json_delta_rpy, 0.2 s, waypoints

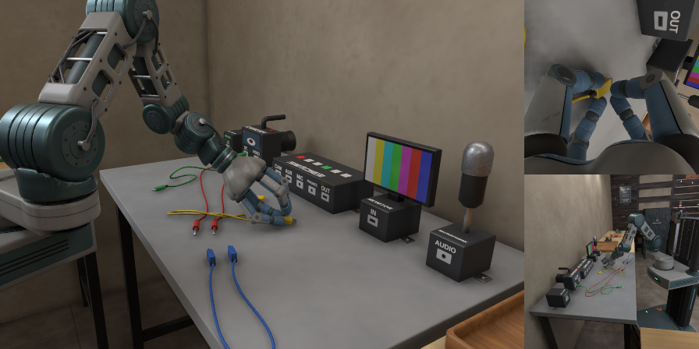R 467 -325 29, 35 -68 -64, -35 -73 59, 17, tips 0 -26 157, 11 0 151, 0 10 151, -23 0 157. Base. Camera -237 -788 391, 76 57 -31, 60 -80 0

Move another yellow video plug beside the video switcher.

{"arm": {"position": {"x": 0.3, "y": 0.4, "z": -1.0}, "rotation": {"roll": 0.1, "pitch": 0.1, "yaw": 0.2}, "grip": 0.14, "thumb": {"thumb_x": 0.0, "thumb_y": -4.0, "thumb_z": 0.0}, "index": {"index_x": 4.0, "index_y": 0.0, "index_z": 0.0}, "middle": {"middle_x": 0.0, "middle_y": 4.0, "middle_z": 0.0}, "ring": {"ring_x": -3.6, "ring_y": 0.0, "ring_z": -0.6}}, "base": {"forward": 0.1, "left": 0.0, "turn_left": 0.0}}
